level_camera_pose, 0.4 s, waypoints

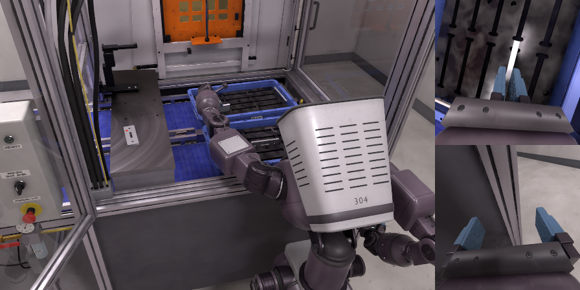R 738 1284 1107, 26 20 94, 96 0 -27, 94. L 23 1056 1779, 44 77 46, 36 31 -88, 11. Camera 1922, 1 60 80, 100 -1 0
R684821527526520594596500473094 L506764695544577546536531412011

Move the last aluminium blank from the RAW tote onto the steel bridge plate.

L506760694543577547539531413000
